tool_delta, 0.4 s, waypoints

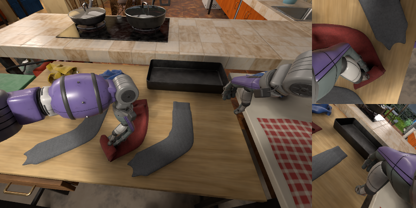R 260 352 312, 0 100 0, -19 0 98, 50, tips 15 15 124, 21 79 125, 4 80 125, -13 80 122. L -158 473 227, -64 58 -50, -47 -81 -35, 1, tips 15 -38 124, 21 -54 125, 4 -54 125, -12 -48 121. Base. Head 0 49. Camera 1305, 0 75 66, 100 0 0

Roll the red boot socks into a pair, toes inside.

R500500500500500500499t500500500i500500500m500500500r500500500 L500495498500500500499t500498500i499502500m500500500r500500500 B500500500 E500500
